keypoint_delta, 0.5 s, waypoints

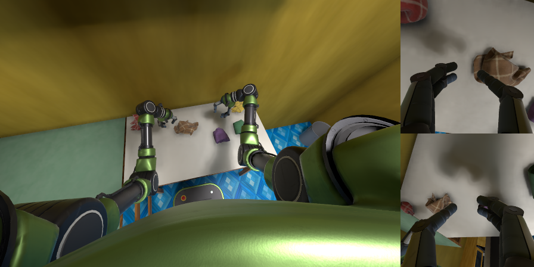R 126 730 524, -38 92 -12, 87 31 -38, 36, tips 0 -28 146, 12 26 146, -12 26 147. L -208 751 454, -4 99 13, 94 0 33, 36, tips 0 27 146, 12 -26 146, -12 -26 147. Base. Head -11 63. Camera 853, 0 89 45, 100 0 0

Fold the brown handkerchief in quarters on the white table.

R500500500496499502504502499t500500500i500500500m500500500 L533500513494501491510501498t500496500i500504500m500505500 B500500500 E500500
